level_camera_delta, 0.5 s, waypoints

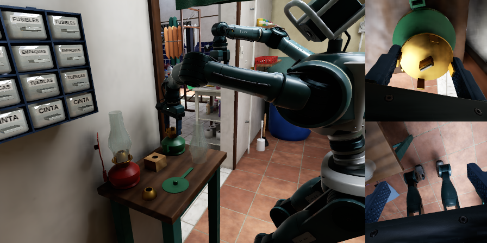R 171 142 1070, 0 100 0, 61 0 79, 110. L -62 350 933, -5 100 6, -65 -8 76, 71. Base. Camera 459, -2 32 95, 100 5 0

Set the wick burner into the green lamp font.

R500500500 L500503501494500494489 B500500500
